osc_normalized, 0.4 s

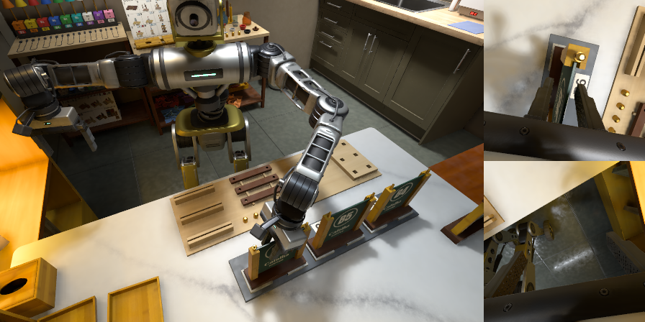R 249 -400 1032, 0 0 -100, 0 -100 0, 110. L 582 111 917, 6 -23 -97, -97 -26 0, 30. Base. Camera 854 4 1512, -70 10 -71, 16 99 -1

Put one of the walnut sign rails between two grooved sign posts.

[0.000, 0.000, 0.000, 0.000, 0.000, 0.000, -1.00, -0.035, 0.004, 0.445, 0.010, 0.004, 0.001, 0.45, 0.000, 0.000, 0.000]
